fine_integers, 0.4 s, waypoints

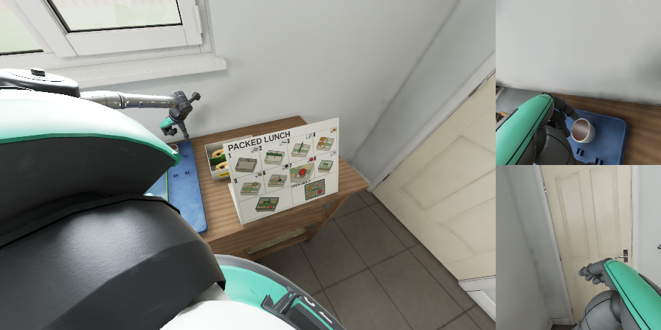R 471 -161 1376, 67 44 -60, 69 -65 30, 96, tips 15 -12 123, 21 106 124, 4 106 125, -13 107 122, -28 104 102. L 324 689 971, 1 0 -100, 26 -96 0, 47, tips 15 -4 125, 15 -89 125, 6 -44 74, -10 -40 66, -22 -39 59. Base. Head 40 48. Camera 65 51 1454, 50 43 -75, 64 -77 -1
47144,-16135,137614,-24229,-12627,-13615,9600,1494,-1203,12307,2112,10564,12424,394,10632,12533,-1255,10667,12163,-2815,10435,10223,32440,68879,97070,-31123,-4177,-231,4709,1521,-425,12469,1454,-8904,12511,617,-4364,7424,-1001,-3999,6607,-2159,-3932,5931,0,0,0,6986,8381

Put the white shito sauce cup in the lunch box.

47181,-16148,137597,-24236,-12622,-13612,9600,1492,-1200,12307,2112,10562,12425,393,10631,12533,-1256,10666,12164,-2815,10434,10224,28508,73311,95159,-31186,-3739,-16,4702,1522,-454,12471,1505,-8814,12511,619,-4367,7354,-1009,-4007,6571,-2148,-3886,5972,4,-4,0,6987,8381
